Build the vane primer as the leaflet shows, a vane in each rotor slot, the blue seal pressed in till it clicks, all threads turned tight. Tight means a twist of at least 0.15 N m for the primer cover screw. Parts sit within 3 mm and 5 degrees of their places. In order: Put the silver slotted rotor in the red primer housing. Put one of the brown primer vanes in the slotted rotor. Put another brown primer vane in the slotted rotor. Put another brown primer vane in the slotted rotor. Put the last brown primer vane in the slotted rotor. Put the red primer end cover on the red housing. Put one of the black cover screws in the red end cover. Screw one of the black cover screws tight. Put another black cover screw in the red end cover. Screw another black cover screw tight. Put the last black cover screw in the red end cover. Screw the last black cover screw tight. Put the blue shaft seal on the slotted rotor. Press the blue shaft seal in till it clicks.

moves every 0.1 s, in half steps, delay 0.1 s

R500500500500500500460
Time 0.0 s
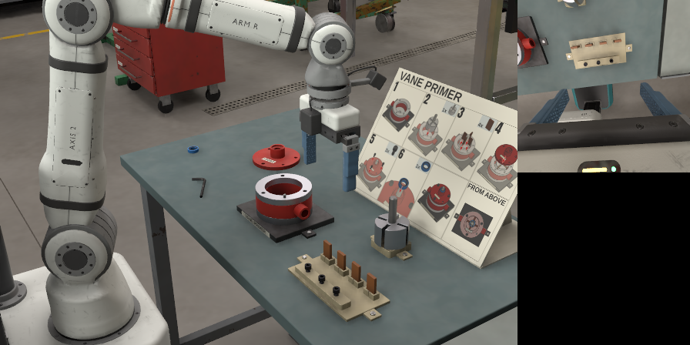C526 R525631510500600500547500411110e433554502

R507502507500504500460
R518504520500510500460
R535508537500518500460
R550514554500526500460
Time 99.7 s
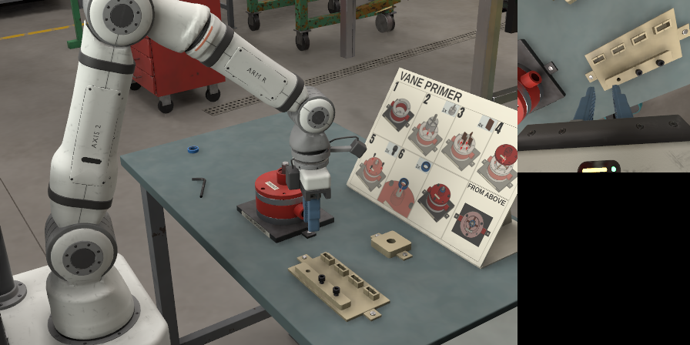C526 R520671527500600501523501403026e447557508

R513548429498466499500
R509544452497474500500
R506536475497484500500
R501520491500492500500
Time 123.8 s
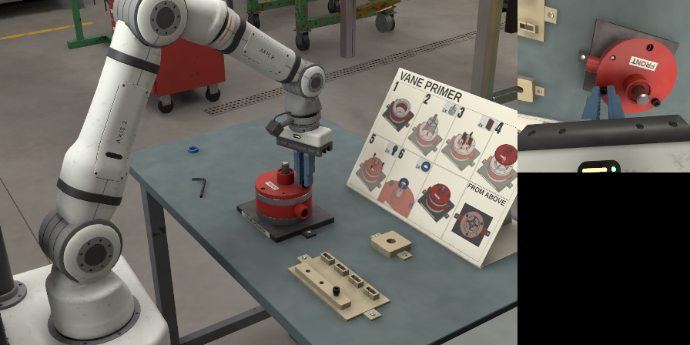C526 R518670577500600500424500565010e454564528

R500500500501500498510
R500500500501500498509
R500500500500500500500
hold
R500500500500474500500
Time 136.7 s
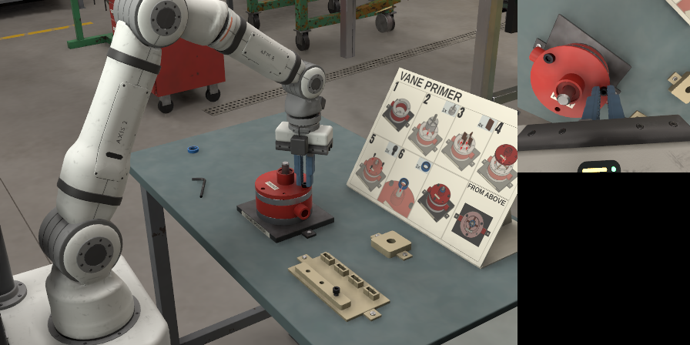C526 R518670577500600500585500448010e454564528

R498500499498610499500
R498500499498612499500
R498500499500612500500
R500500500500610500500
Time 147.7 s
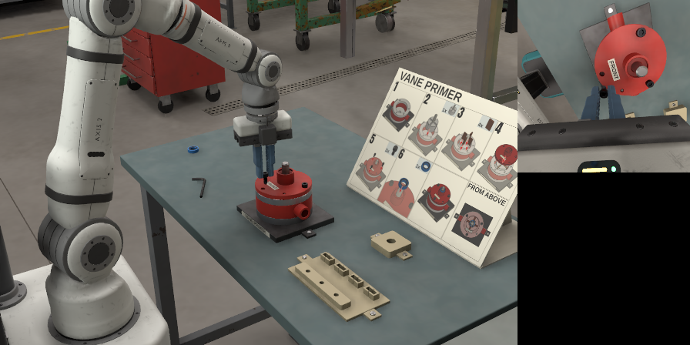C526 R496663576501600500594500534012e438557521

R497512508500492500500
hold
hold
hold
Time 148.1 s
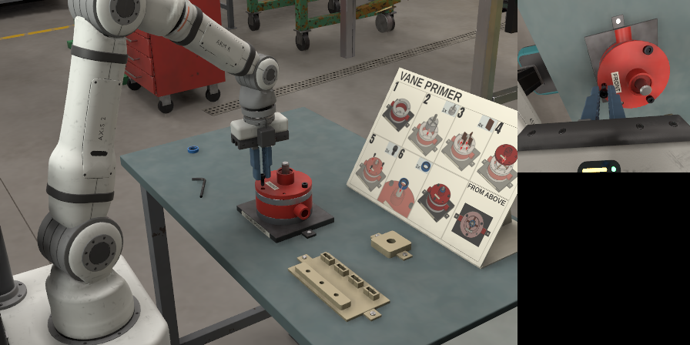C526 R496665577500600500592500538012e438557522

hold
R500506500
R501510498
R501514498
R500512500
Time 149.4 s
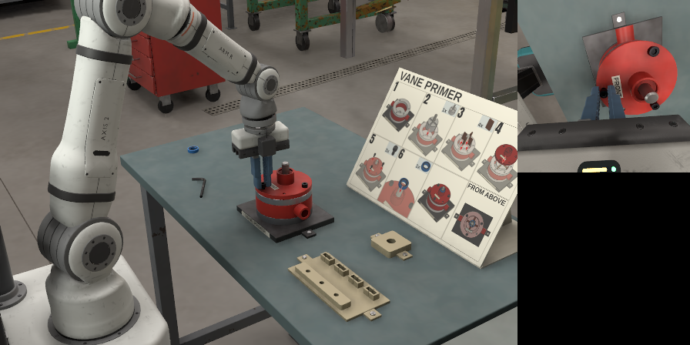C526 R496670577501600500592499538012e440558524

R500502500500590500500
R500502500500610500500
R498502499500612500500
R498502499500614500500
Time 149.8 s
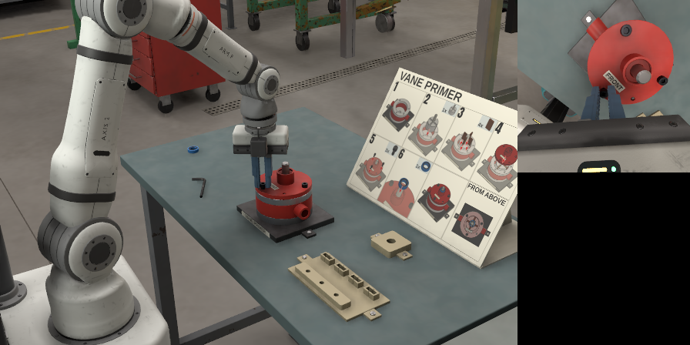C526 R496670577500600500595500468012e441558524

R498502499500614500500
R498502499500614500500
R497502500500614500500
R496504499500612500500
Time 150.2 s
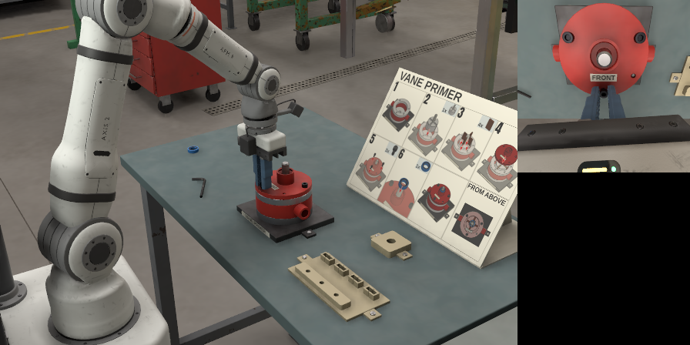C526 R496670577500600500541500409012e441558524

R497504500500612500500
R496504502500614500500
R496504502500614500500
R496504502500612500500
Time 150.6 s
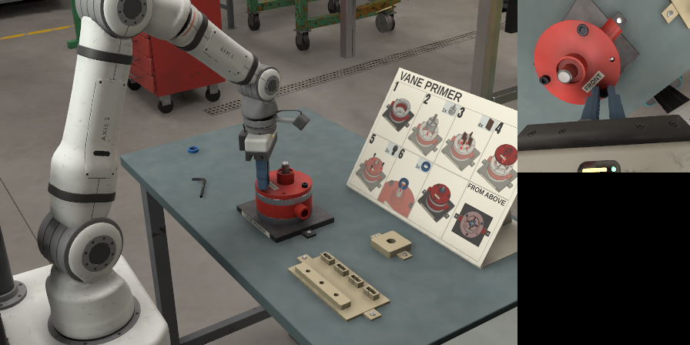C526 R496670577501600499461500408012e441558524

R496504502500612500500
R497504505503614500500
R497504505503614500500
R497504505501614498500
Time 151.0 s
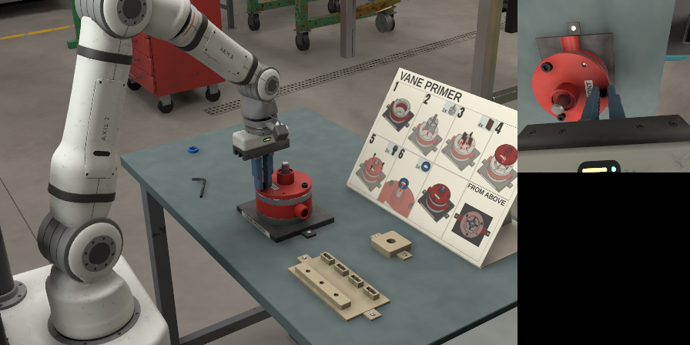C526 R496670577500600500406500466012e441558523

R497504505500612500500
R499504504500612500500
R499504504503606500500
R499504504501568498500
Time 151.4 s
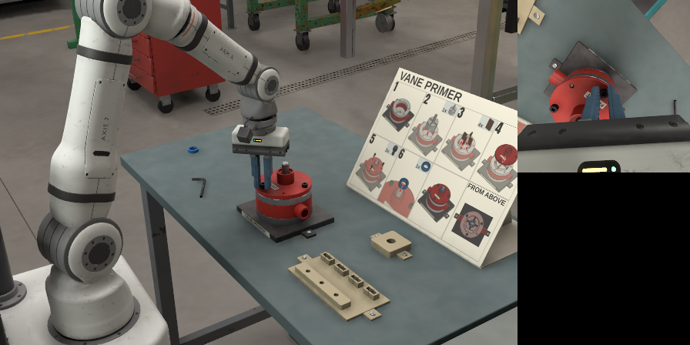C526 R496670577500600500410500543012e441558524

R499504504500526500500
R499502504500506500500
hold
hold
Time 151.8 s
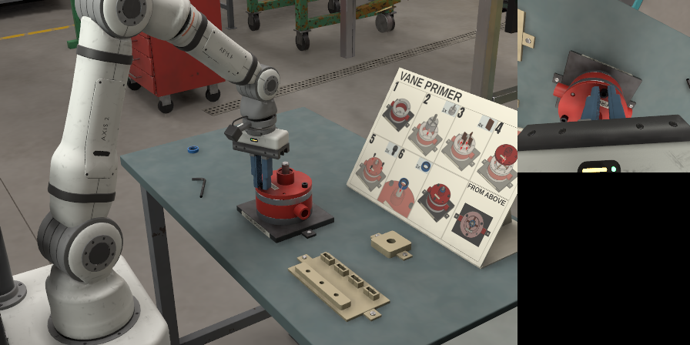C526 R496671577500600499416501554012e441558524

R501504506502500501510
R501504506503500500507
hold
R499502502500500500500
hold
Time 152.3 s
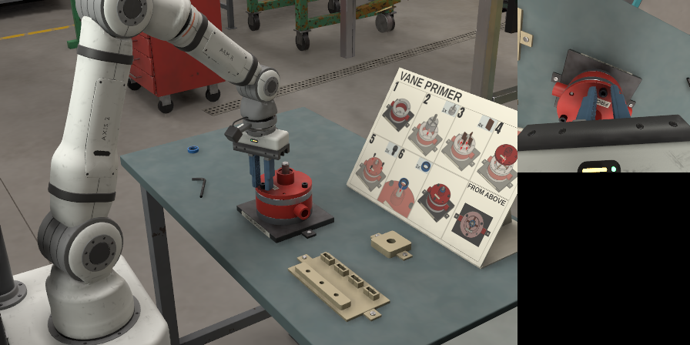C526 R496671577500600500416500554019e441558524

R500494500
R500492500
R501492498
R501492498500492500500
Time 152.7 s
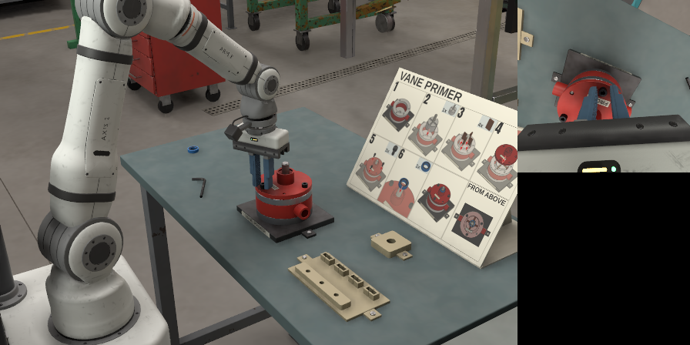C526 R496670577500600500416500554019e440558523

R500496500500454500500
R500498500500412500500
R500500500500390500500
R500500500500386500500
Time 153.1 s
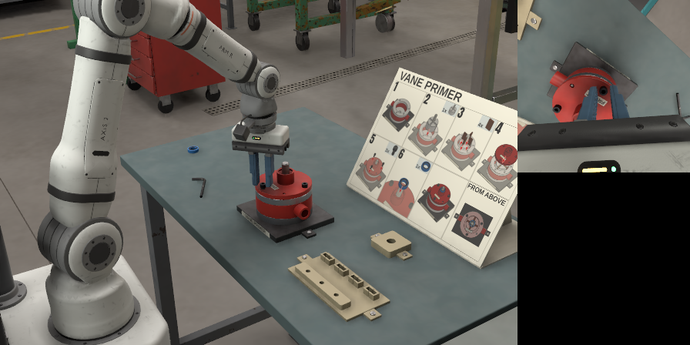C526 R496669577500600500401500514019e440558523

R500500500499386502500
R500500500499388502500
R500500500502388501500
R498500499502386501500
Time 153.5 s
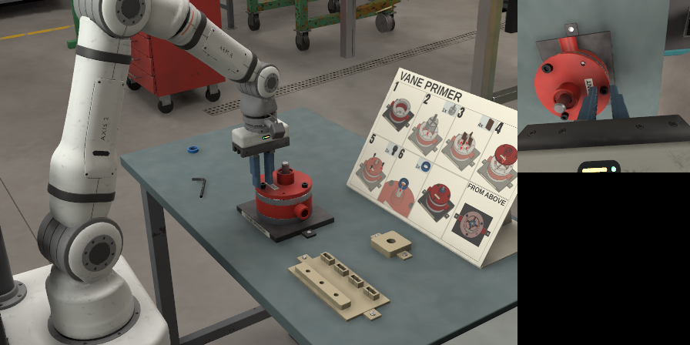C526 R496669577500600500423500436019e440558523

R498498499500386500500
R500500500500386500500
R500500500500386500500
R501500498499388502500
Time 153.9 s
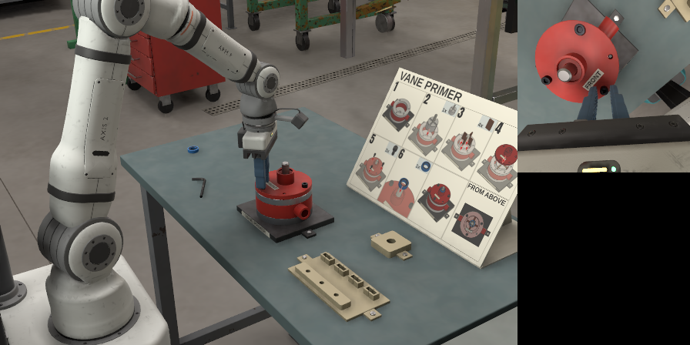C526 R496669577500600500496500400019e440558523

R500498500499388502500
R500500500500386500500
R500500500500386500500
R500500500500386500500
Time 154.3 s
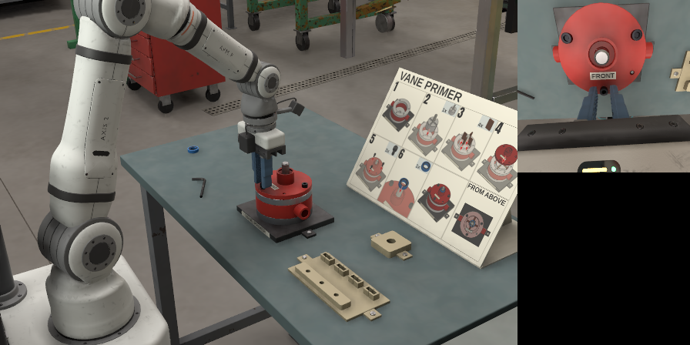C526 R496669577500600500571500430019e440558523

R500500500500386500500
R500500500500386500500
R500498500500386500500
R500500500500388500500
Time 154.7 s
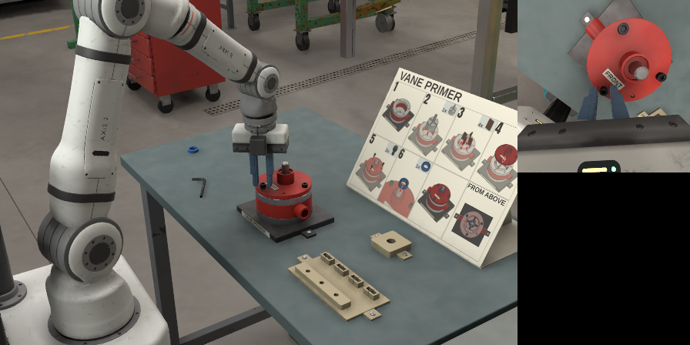C526 R496669577500600500600500506019e440558523

R500500500500388500500
R500500500499386502500
R500500500499386502500
R500500500500386500500
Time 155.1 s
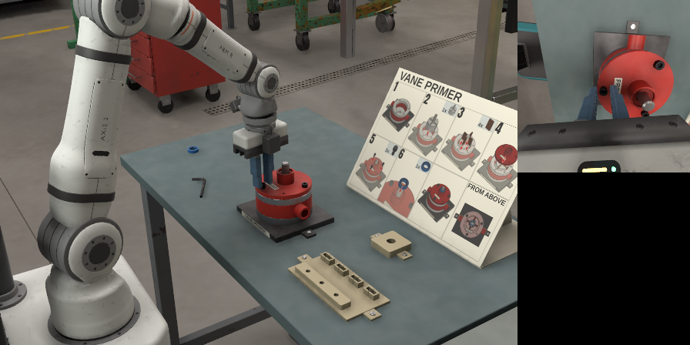C526 R496669577500600500563500578019e440558523

R498500499500386500500
R498498499500386500500
R500500500502388501500
R500500500502394501500
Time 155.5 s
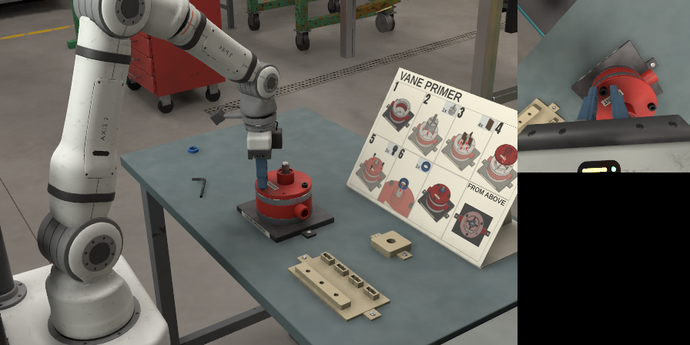C526 R496669577500600500485500599019e440558523

R500500500500432500500
hold
hold
R501500498500500500481
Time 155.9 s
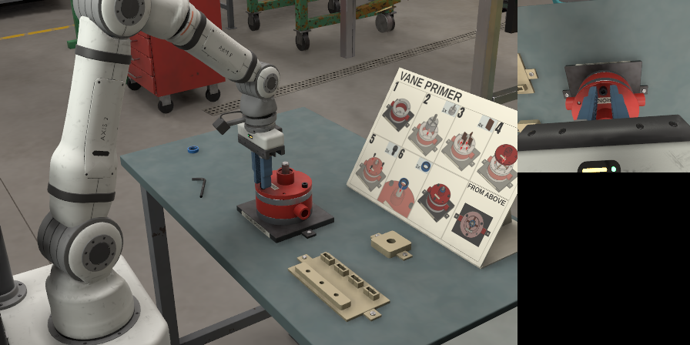C526 R496669577500600500447500585019e440558523

hold
R500500500
hold
R500500500500508500500
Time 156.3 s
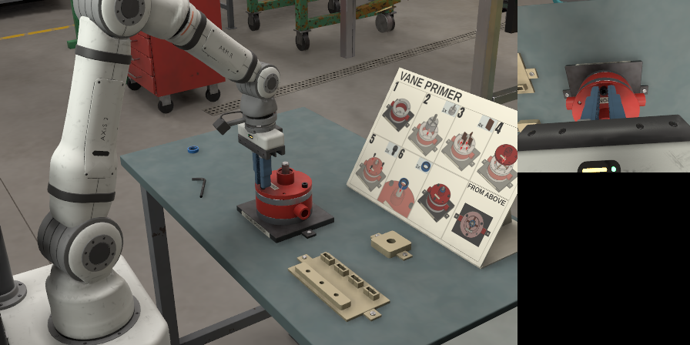C526 R496669577500600500447500585012e440558523

R500500500500546500500
R500500500500588500500
R500500500500610500500
R499500502500614500500
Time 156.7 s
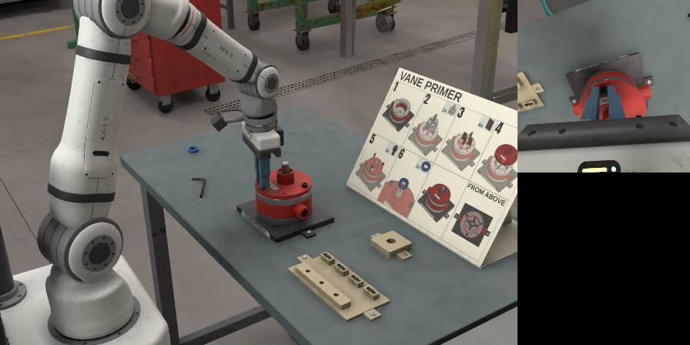C526 R496669577500600500488500599011e440558523

R499500502500612500500
R499500502500612500500
R499500502498614499500
R499500502498614499500
